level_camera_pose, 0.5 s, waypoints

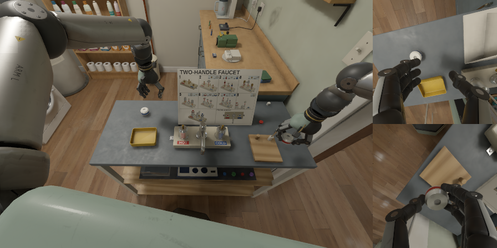R 437 538 325, -1 100 1, -71 -2 71, 41, tips 0 -26 144, 23 21 145, 0 32 147, -23 23 145. L -175 512 575, 1 100 1, 96 0 -29, 58, tips 0 39 145, 23 -37 146, 0 -37 147, -23 -37 146. Base. Head 11 53. Camera 677, 0 80 60, 100 0 0
R609635331499600501429498571041t500500500i500500500m500500500r500500500 L456628394501600501596500471058t500500500i500500500m500500500r500500500 B500500500 E500500

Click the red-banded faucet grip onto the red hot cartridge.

R562628338498600501429498571026t500525490i500492498m500475493r500488497
